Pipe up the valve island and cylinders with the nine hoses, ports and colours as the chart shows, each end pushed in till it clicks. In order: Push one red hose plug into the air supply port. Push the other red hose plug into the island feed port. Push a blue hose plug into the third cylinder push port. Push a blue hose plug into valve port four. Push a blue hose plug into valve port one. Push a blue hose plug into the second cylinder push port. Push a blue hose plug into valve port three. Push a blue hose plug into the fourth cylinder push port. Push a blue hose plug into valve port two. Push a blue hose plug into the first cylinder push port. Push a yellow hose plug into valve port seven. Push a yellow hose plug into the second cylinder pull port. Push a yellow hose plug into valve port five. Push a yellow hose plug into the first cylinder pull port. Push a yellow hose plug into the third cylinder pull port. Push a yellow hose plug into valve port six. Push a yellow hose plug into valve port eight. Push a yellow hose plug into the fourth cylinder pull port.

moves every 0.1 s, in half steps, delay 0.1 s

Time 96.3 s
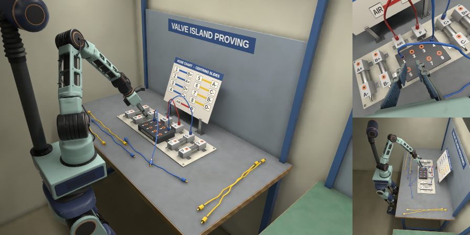C529 R459697605543588521544500410030e393573539

R512490425483476526500
R516492426482476524500
R515496428482474524500
R516496429482474524500
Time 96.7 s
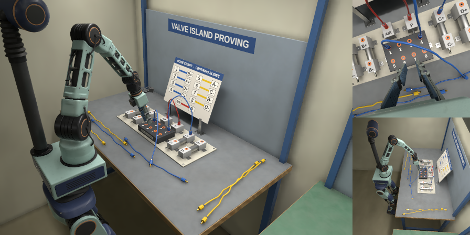C529 R462694588523596517561499421030e413564524

R517496428481476523500
R516498429479476522500
R515500430478476520500
R516502429476476519500
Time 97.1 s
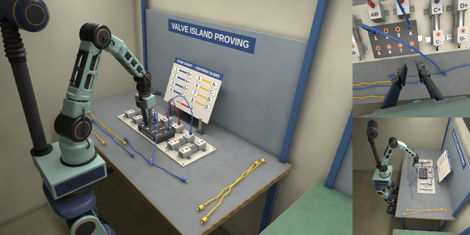C529 R465693573505600505575500434030e424563517

R515502430476476516500
R516504432476476516500
R516506432475476514500
R515510436473476513500
